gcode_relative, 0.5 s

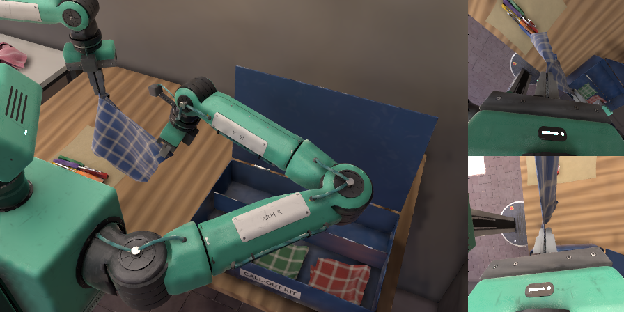R 419 -74 272, -7 44 -90, 100 9 -3, 2. L 437 113 390, 1 -1 -100, 55 -83 1, 3. Base. Camera -251 -576 1041, 65 31 -69, 43 -90 1

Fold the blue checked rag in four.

T1 G91 G1 X-25.6 Y-21.0 Z24.2 A-11.6 B-1.8 C-1.8 S0.0
T2 G91 G1 X-34.3 Y4.2 Z-27.5 A0.1 B0.2 C9.9 S5.6
